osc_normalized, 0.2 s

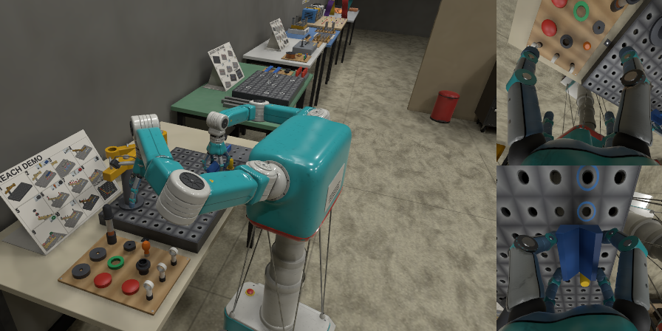R 398 -50 79, -1 1 -100, -82 57 1, 70, tips 0 -42 123, 42 0 123, 0 42 123, -42 0 123. L 332 419 240, 1 0 -100, 100 0 1, 126, tips 0 73 123, 73 0 123, 0 -73 123, -73 0 123. Base. Camera -312 1070 868, 38 -77 -50, -87 -48 7

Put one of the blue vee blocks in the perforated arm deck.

[-0.084, 0.110, -0.043, 0.000, 0.000, 0.000, 0.12, 0.000, 0.000, 0.000, 0.000, 0.000, 0.000, 0.000, 0.000, 0.000, 0.000, 0.000, 0.000, 0.000, 0.000, 0.000, 0.000, 0.000, 0.000, -1.00, 0.000, 0.000, 0.000, 0.000, 0.000, 0.000, 0.000, 0.000, 0.000, 0.000, 0.000, 0.000, 0.000, 0.000, 0.000]
